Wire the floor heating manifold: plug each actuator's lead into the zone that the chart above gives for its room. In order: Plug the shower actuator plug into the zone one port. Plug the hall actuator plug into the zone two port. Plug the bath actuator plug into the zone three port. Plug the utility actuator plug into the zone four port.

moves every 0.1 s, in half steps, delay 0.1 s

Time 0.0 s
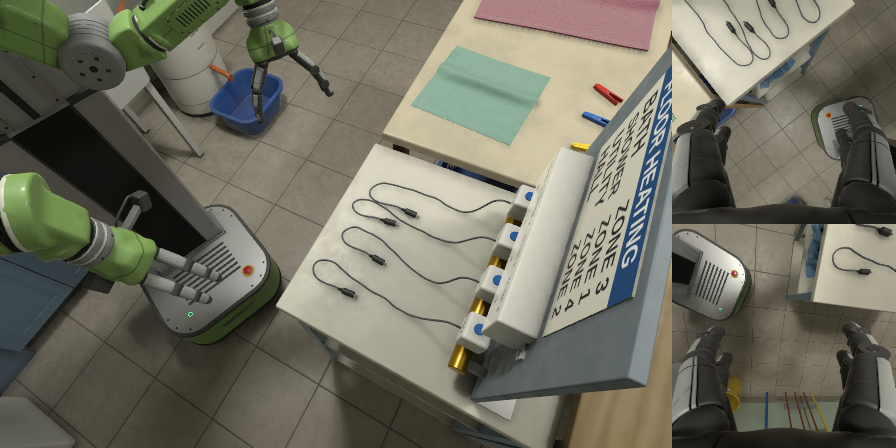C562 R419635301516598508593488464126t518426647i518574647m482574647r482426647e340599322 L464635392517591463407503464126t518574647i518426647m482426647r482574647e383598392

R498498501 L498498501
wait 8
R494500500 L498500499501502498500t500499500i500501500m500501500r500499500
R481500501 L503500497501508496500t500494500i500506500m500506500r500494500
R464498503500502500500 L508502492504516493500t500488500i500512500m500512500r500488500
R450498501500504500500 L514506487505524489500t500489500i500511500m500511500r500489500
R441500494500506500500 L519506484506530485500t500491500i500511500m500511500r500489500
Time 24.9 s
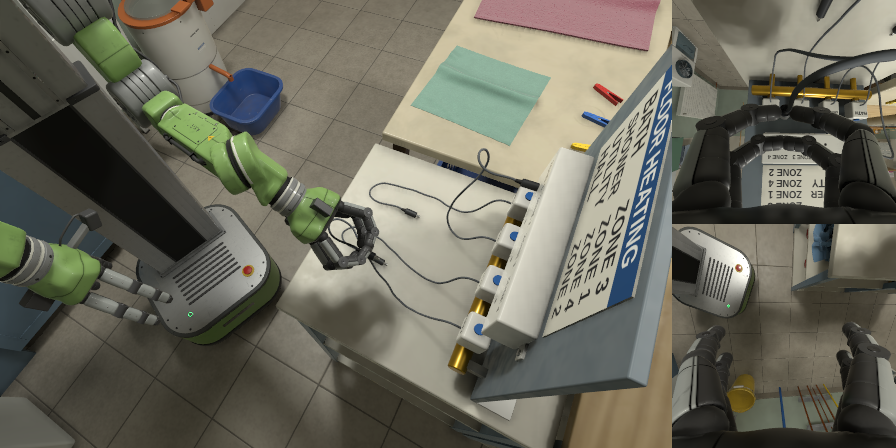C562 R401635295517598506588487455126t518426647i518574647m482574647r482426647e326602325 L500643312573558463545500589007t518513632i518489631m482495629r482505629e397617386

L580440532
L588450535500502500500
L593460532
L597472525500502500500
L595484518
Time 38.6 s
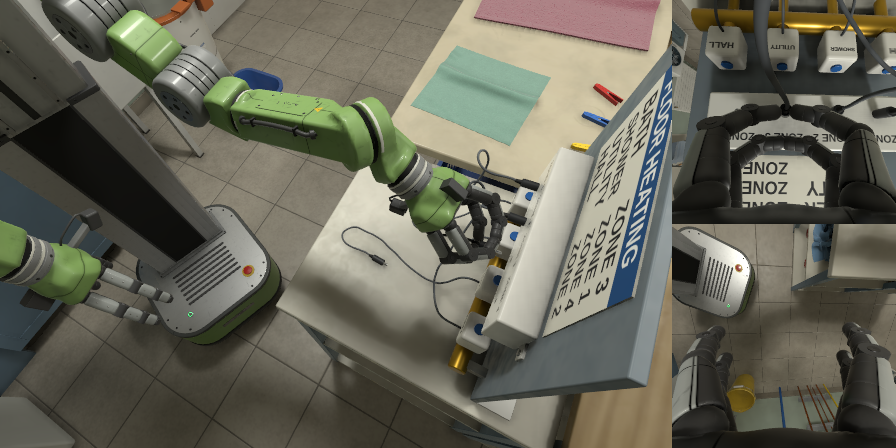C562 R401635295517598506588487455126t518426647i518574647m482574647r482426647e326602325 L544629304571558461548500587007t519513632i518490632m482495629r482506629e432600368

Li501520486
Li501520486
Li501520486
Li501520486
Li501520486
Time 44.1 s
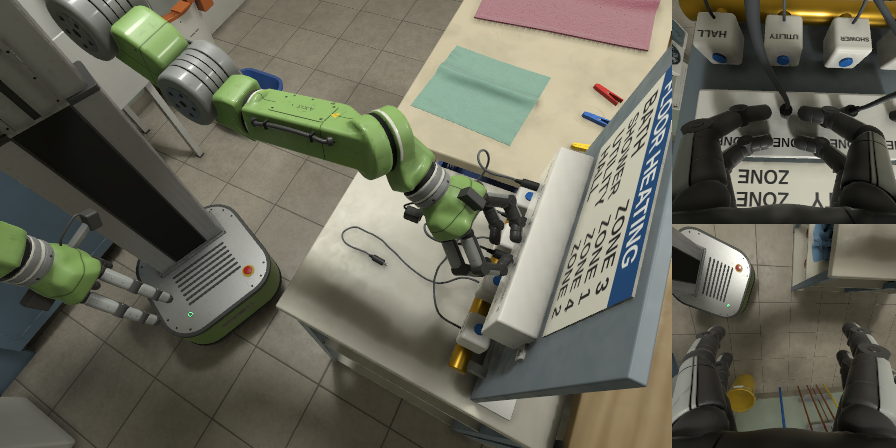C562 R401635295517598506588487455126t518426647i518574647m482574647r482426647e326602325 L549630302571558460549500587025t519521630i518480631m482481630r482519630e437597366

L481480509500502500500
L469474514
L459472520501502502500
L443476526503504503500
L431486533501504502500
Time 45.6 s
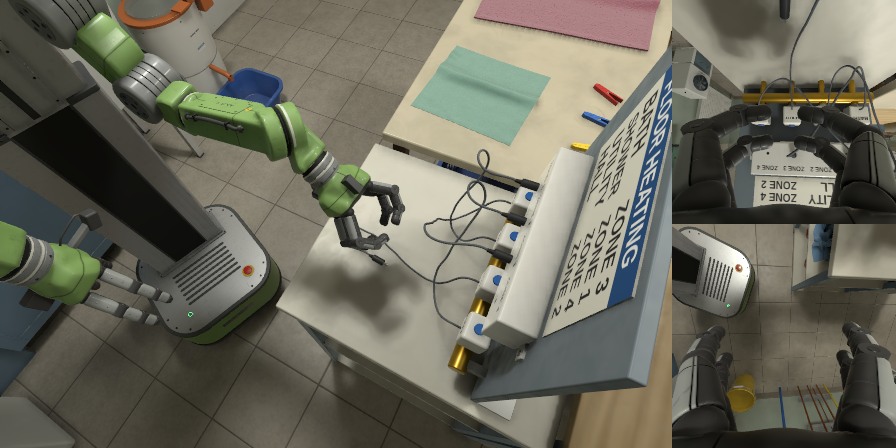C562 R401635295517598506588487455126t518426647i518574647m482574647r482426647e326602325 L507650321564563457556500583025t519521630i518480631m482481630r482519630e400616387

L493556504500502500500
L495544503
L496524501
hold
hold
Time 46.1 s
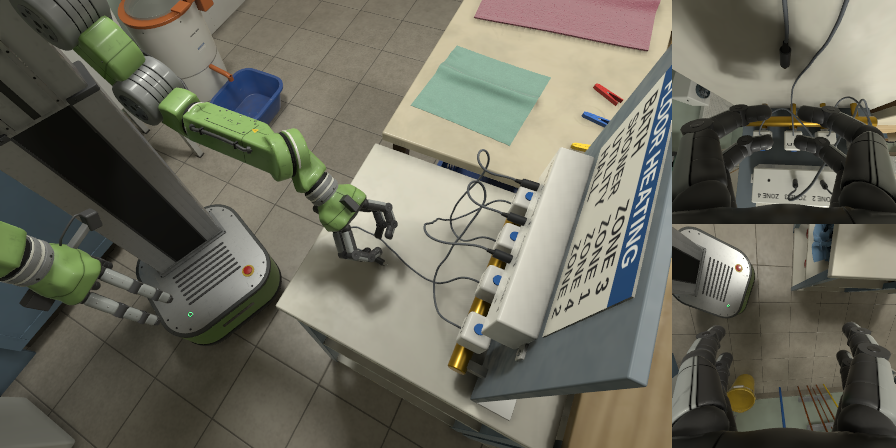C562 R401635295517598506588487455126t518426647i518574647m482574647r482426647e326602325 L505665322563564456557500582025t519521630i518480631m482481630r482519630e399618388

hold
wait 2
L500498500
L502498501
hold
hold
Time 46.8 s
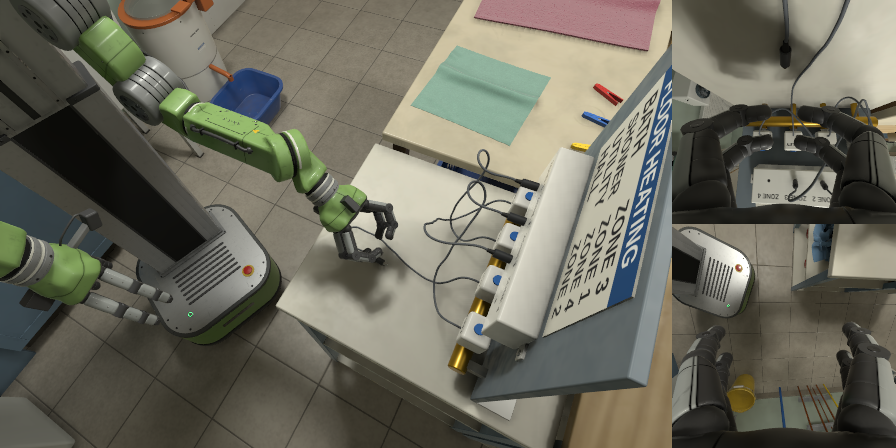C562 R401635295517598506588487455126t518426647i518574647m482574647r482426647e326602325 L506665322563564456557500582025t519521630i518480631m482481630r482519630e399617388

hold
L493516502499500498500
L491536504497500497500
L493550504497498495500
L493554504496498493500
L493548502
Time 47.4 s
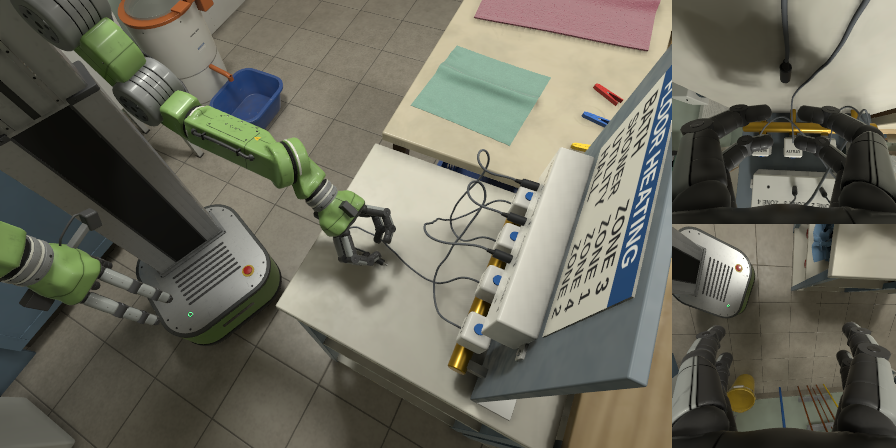C562 R401635295517598506588487455126t518426647i518574647m482574647r482426647e326602325 L505672322565562456557500582025t519521630i518480631m482481630r482519630e398619388

L495538503497500495500
L497526503
L498516501499498498500
L498508499
hold
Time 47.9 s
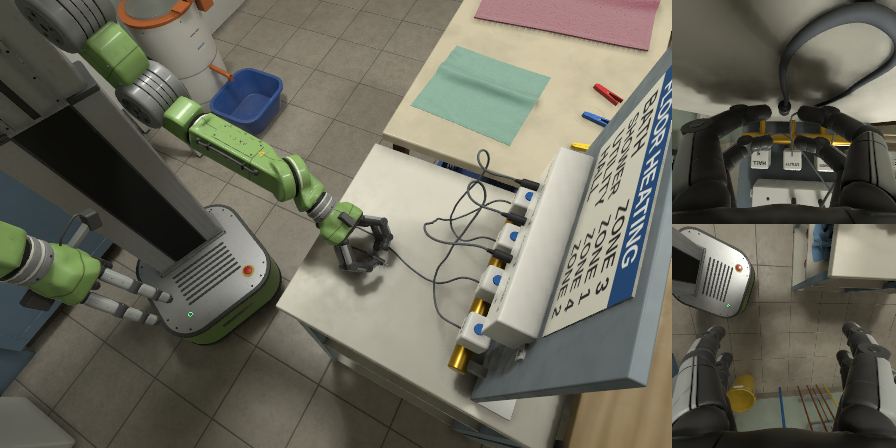C562 R401635295517598506588487455126t518426647i518574647m482574647r482426647e326602325 L504682323567558455556500583025t519521630i518480631m482481630r482519630e399620388

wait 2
Lt500494500i500506499m500505500r500495500
hold
Lt500495500i500505500m500505500r500495500
Lt500497500i500505500m500505500r500495500
Li500505500m500505500r500495500
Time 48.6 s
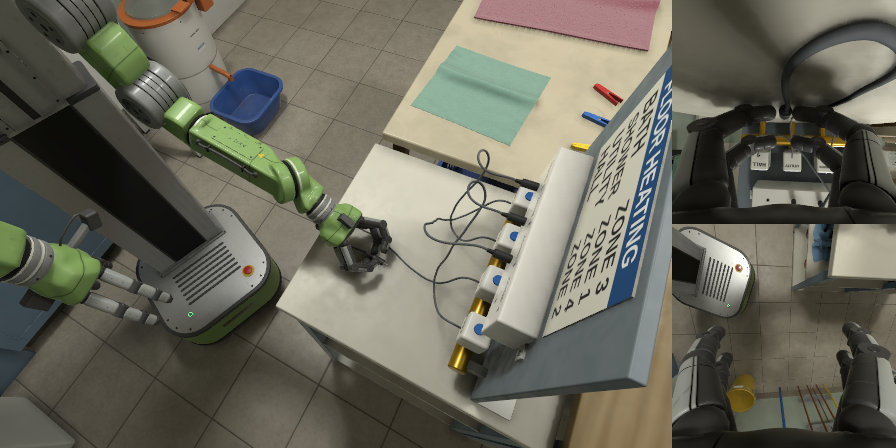C562 R401635295517598506588487455126t518426647i518574647m482574647r482426647e326602325 L504682323567558455556500583014t519515630i518485630m482485630r482515631e399620388

Lt500497500i500505500m500505500r500495500
Lt500497500i500505500m500505500r500495500
Lt500501500i500500499m500505500r500495500
Li500500499m500505500r500495500
Lt500497498i500505497m500503498r500497498
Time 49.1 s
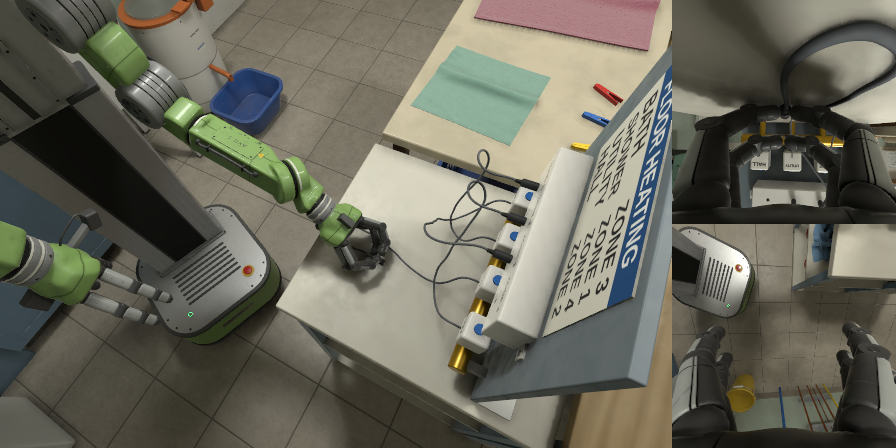C562 R401635295517598506588487455126t518426647i518574647m482574647r482426647e326602325 L504682323568558455556500583008t519513631i518489631m482492631r482508631e399620388

Lt500491496i500512494m500509493r500491493
Lt500487493i500518489m500515488r500485488
Lt500487492i500520488m500516489r500484489
L498498501t500486491i500521486
hold
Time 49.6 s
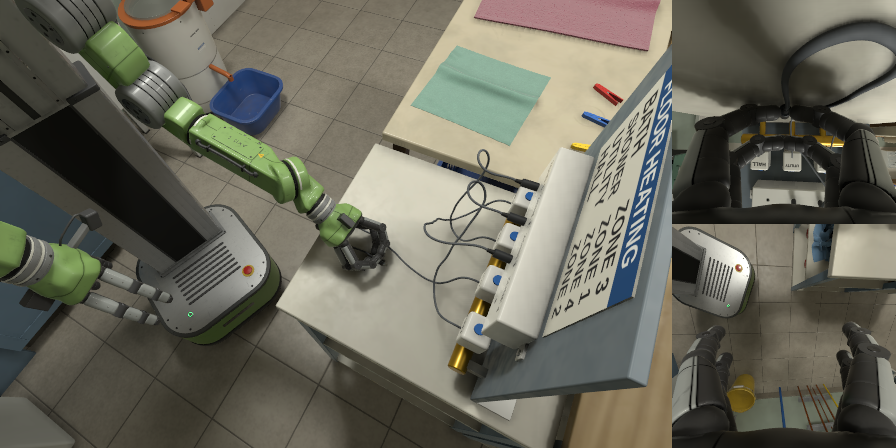C562 R401635295517598506588487455126t518426647i518574647m482574647r482426647e326602325 L504682323568558455556500583008t519513631i518489631m482494629r482506629e399620388

Li500521486
hold
L498490501
L499472502
L500452500
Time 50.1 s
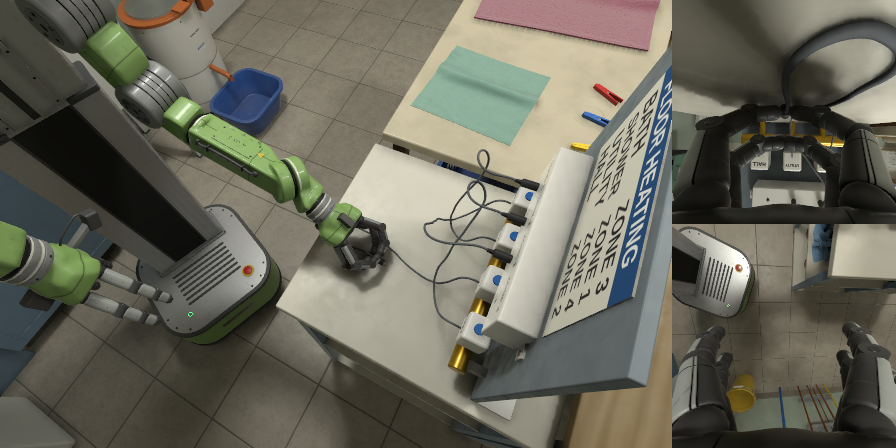C562 R401635295517598506588487455126t518426647i518574647m482574647r482426647e326602325 L504681323567558455556500583007t519513632i518489631m482494629r482506629e398620388

L499436498
L500424494
L505410491498498499500
L506402487
L509402482500498500500e513494491
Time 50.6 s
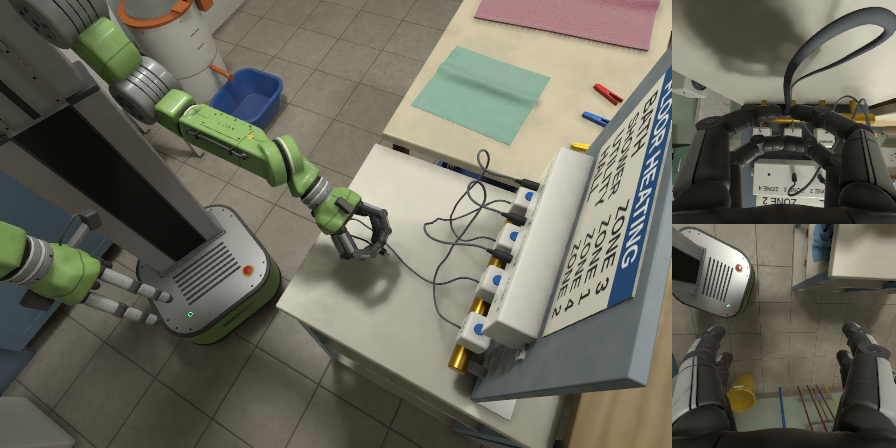C562 R401635295517598506588487455126t518426647i518574647m482574647r482426647e326602325 L505663322568558455555500583007t519513632i518489631m482494629r482506629e396618389

L513404475e524492482
L519402468500498500500e534486474
L526408459500496500500e545480465
L532418451
L543434443500498500500
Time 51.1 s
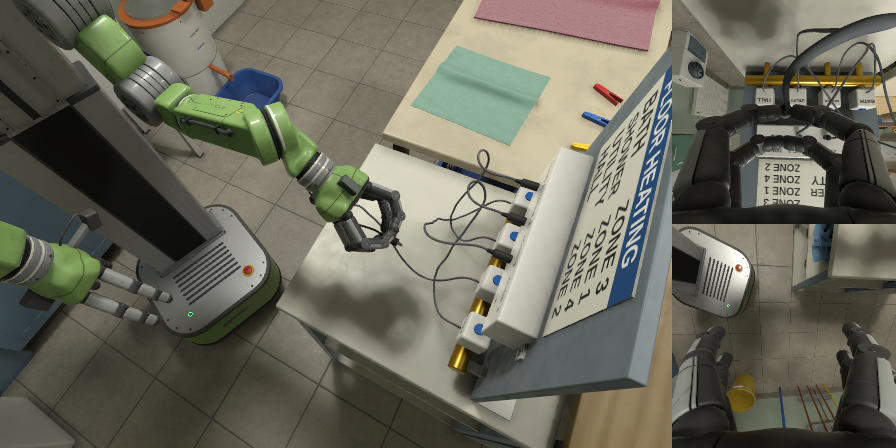C562 R401635295517598506588487455126t518426647i518574647m482574647r482426647e326602325 L509637314569558457553500585007t519513632i518489631m482494629r482506629e403615384

L553450436500496500500
L559470435
L560486440500498500500
L557500451500498500500
L549508464500498500500
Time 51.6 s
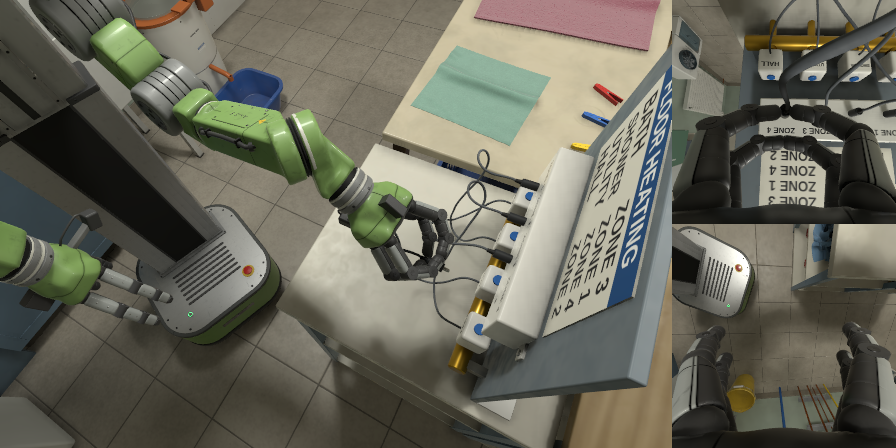C562 R401635295517598506588487455126t518426647i518574647m482574647r482426647e326602325 L525626297570558459551500586007t519513632i518489631m482494629r482506629e421606369

L538512475
L528510483
L515506490i501520487
L505502497
hold
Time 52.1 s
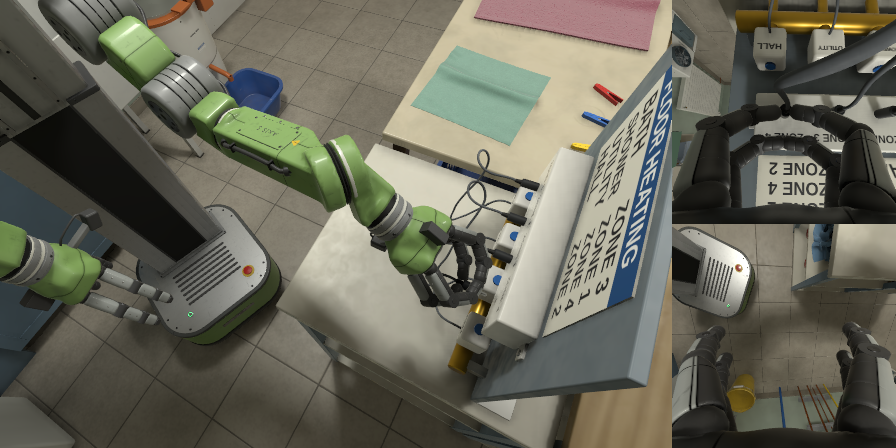C562 R401635295517598506588487455126t518426647i518574647m482574647r482426647e326602325 L535629289570558459550500587007t519513632i518489631m482494629r482506629e430599362

hold
hold
hold
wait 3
L502500499500498500500
L508502494500496500500
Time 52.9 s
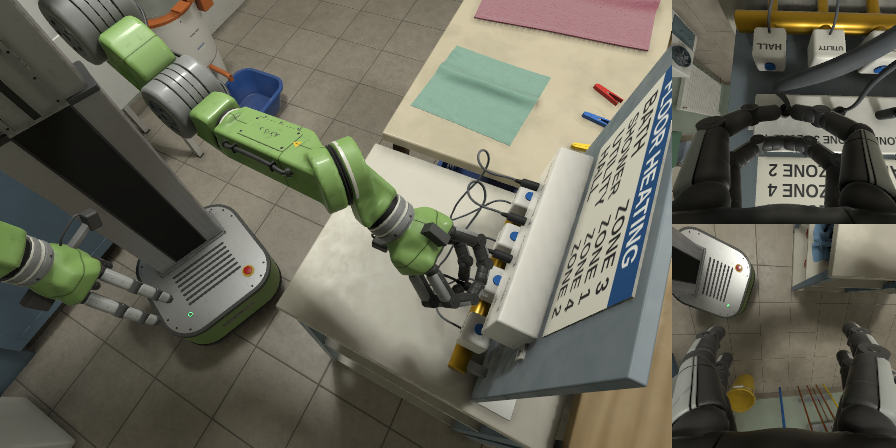C562 R401635295517598506588487455126t518426647i518574647m482574647r482426647e326602325 L536629289570558459550500587007t519513632i518489631m482494629r482506629e430599362

L510500492
L510498492
L510500494
L507498496
hold
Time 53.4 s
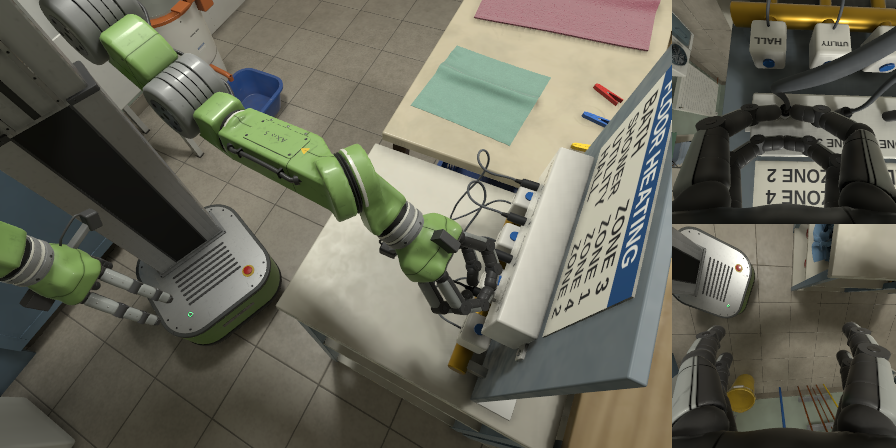C562 R401635295517598506588487455126t518426647i518574647m482574647r482426647e326602325 L539630288571559461548500587007t519513632i518489631m482494629r482506629e433597360

L502498499
hold
Lt499486490i501520487
Li501520487
Li501520487
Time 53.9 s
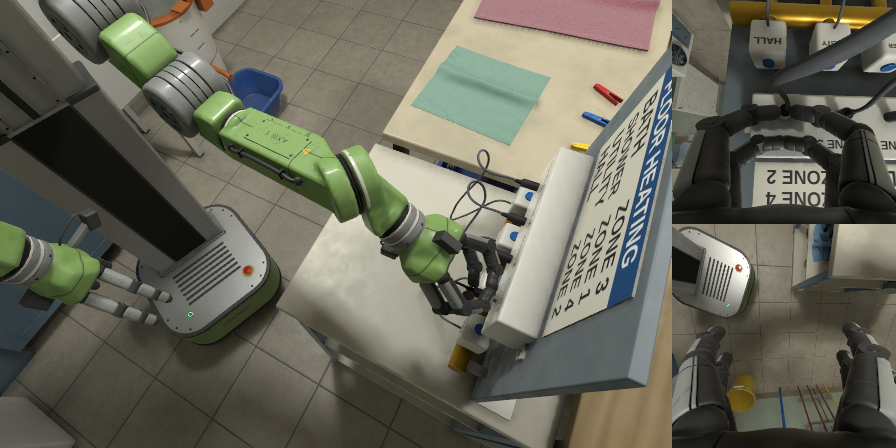C562 R401635295517598506588487455126t518426647i518574647m482574647r482426647e326602325 L539630287571559461548500587007t519513631i518489631m482494629r482506629e433596359

Li501520487
Li501520487
Li501520487
L505496497i501520487
L510496494i501521487
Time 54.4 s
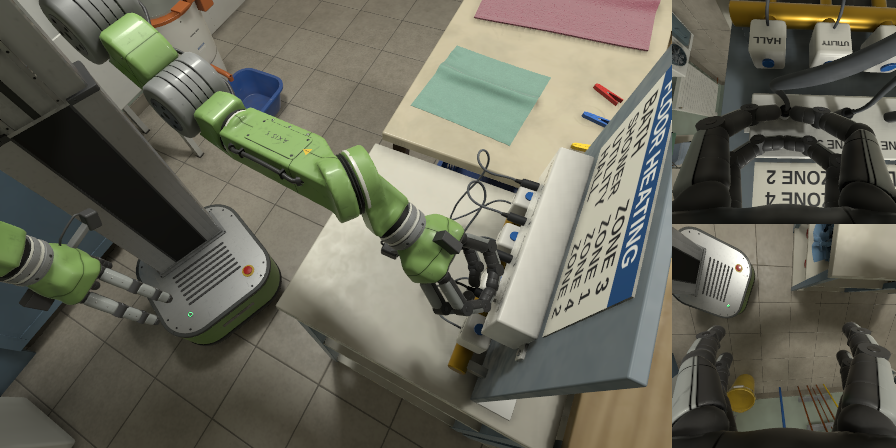C562 R401635295517598506588487455126t518426647i518574647m482574647r482426647e326602325 L539630287571559461548500587007t518513631i518489631m482494629r482506629e433596359

L514494494
L517494492
L517496490
hold
hold
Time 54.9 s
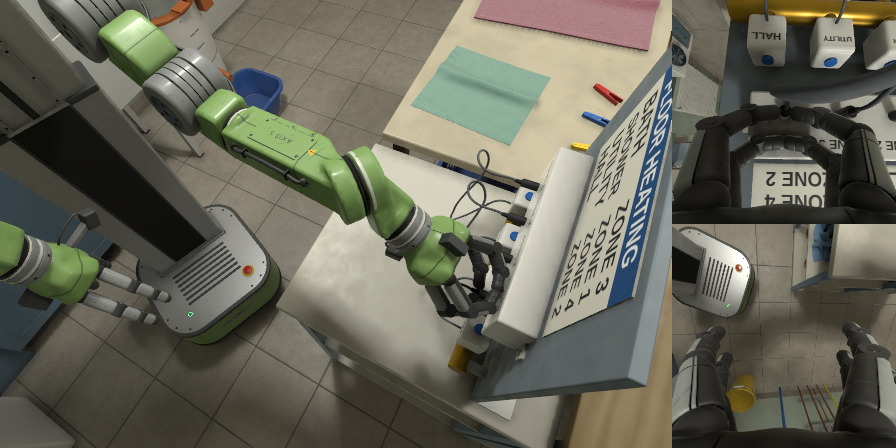C562 R400635296517598506588487455126t518426647i518574647m482574647r482426647e326602325 L541630286571559461548500587008t518512630i518489631m482494629r482506629e435594358

hold
hold
L502496501
L493496502
L493496502
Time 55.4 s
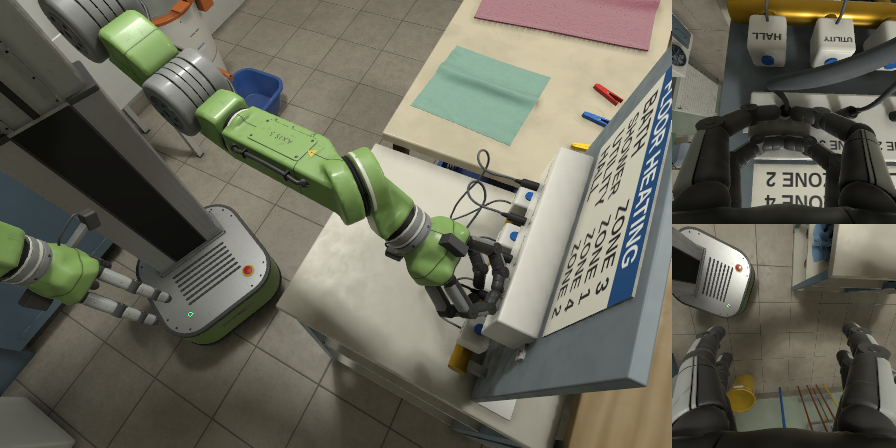C562 R400635295517598506588487455126t518426647i518574647m482574647r482426647e326602325 L540630286571559461548500587007t518513631i518489631m482494629r482506629e435595358

hold
L495496503
hold
Lt500489493i500516490m500512492r500488492
Lt500496498i500506497m500505498r500495498
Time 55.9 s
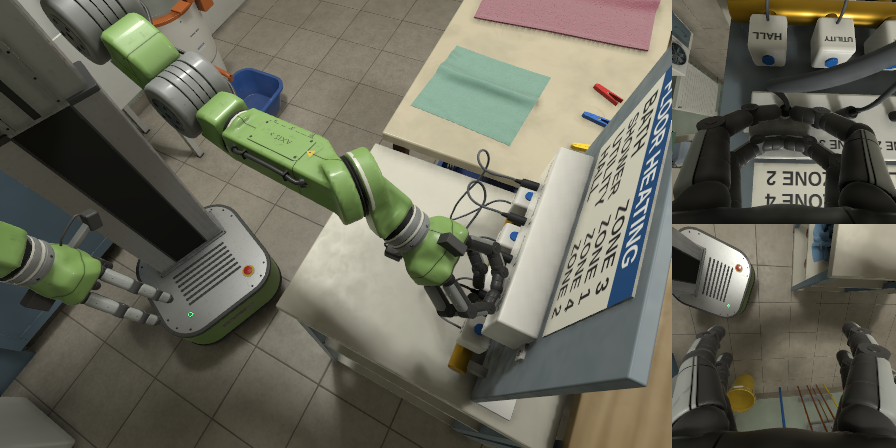C562 R401635295517598506588487455126t518426647i518574647m482574647r482426647e326602325 L540630286571558460549500587007t518513631i518489632m482494629r482506629e434596359

L498498501t500501500i500499500m500499500r500501500
Lt500502500
Lt500503500i500498500m500498500r500502500
Lt500503500i500497500m500498500r500502500
L498496499t500506499i500493499m500491500r500509500
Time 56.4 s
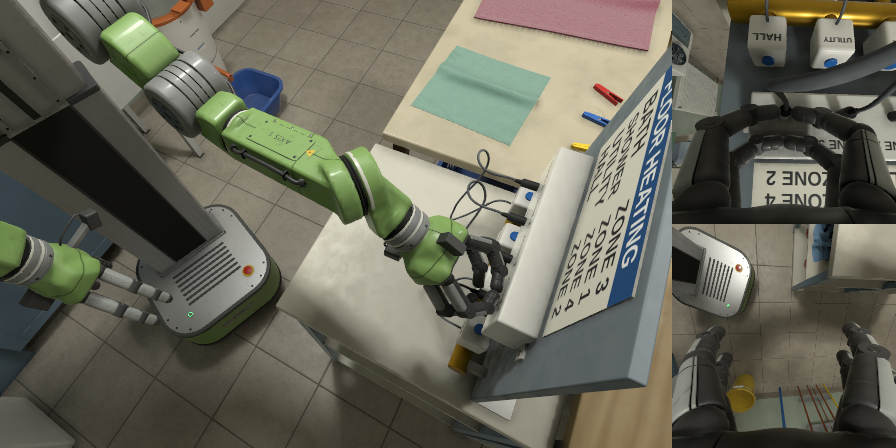C562 R401635295517598506588487455126t518426647i518574647m482574647r482426647e326602325 L540630287571558461548500587010t518515631i518488632m482493630r482507630e434596359

Lt501506499i500492499m500488500r500512500
Lt501503500m500490501r500510501
hold
hold
L490490506t500503499i500497499m500496500r500504500
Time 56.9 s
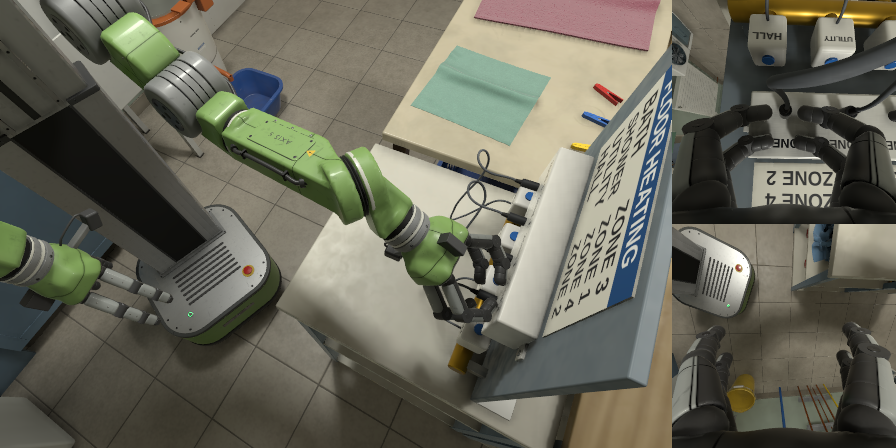C562 R401635295517598506588487455126t518426647i518574647m482574647r482426647e326602325 L540630287571558461548500587024t519520631i518480631m482481630r482519631e434596359

L483480510t500508499i500492499m500491500r500509500
L475472516501500502500t500512501i500488501m500487501r500513501
L468466524
L457460534501500502500m500494501
L449458544503500505500
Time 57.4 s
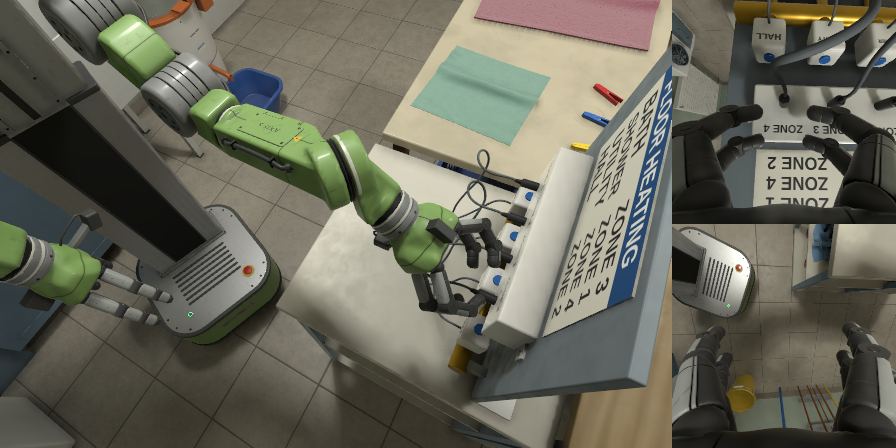C562 R401635295517598506588487455126t518426647i518574647m482574647r482426647e326602325 L535625290570559461549500587046t519531632i518470631m482469631r482531631e430598361

L443460555503500505500
L439464562503502505500
L442472559
L451480551503500503500
L461486543
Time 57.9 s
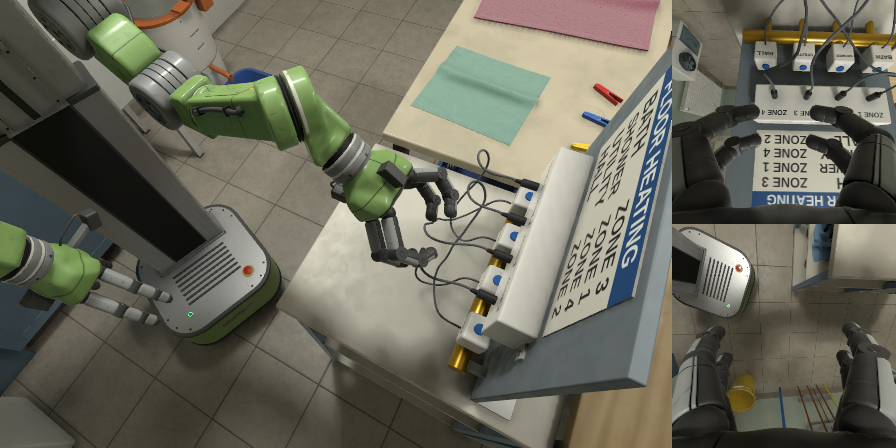C562 R401635295517598506588487455126t518426647i518574647m482574647r482426647e326602325 L520615305568562461549500587049t519533632i518468632m482467632r482533632e419604371

L472490534501500502500
L485494519
hold
hold
hold
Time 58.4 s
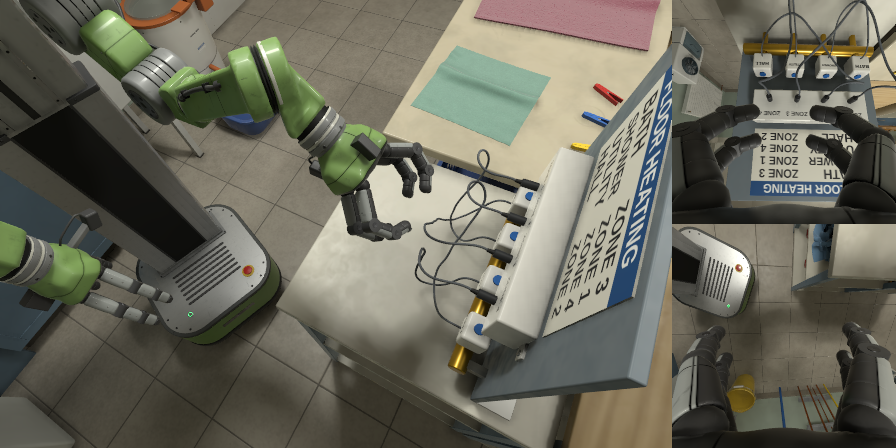C562 R401635295517598506588487455126t518426647i518574647m482574647r482426647e326602325 L514613312567564462549500587049t519533632i518468632m482467632r482533632e415605376

hold
hold
hold
hold
hold
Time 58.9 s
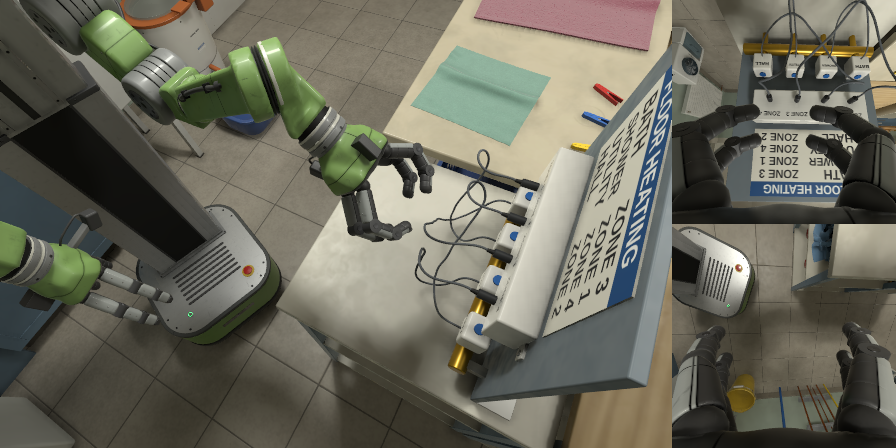C562 R401635295517598506588487455126t518426647i518574647m482574647r482426647e326602325 L514613312567564462549500587049t519533632i518468632m482467632r482533632e415605375

hold
hold
hold
hold
hold
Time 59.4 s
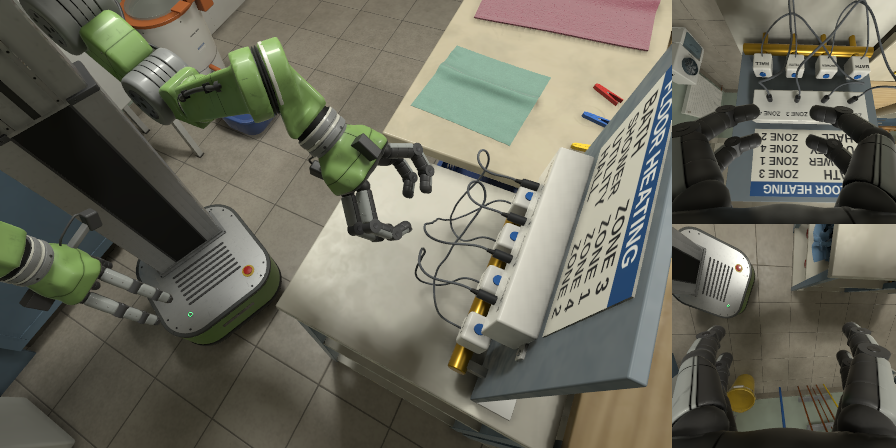C562 R401635295517598506588487455126t518426647i518574647m482574647r482426647e326602325 L514613312567564462549500587049t519533632i518468632m482467632r482533632e415605375

done
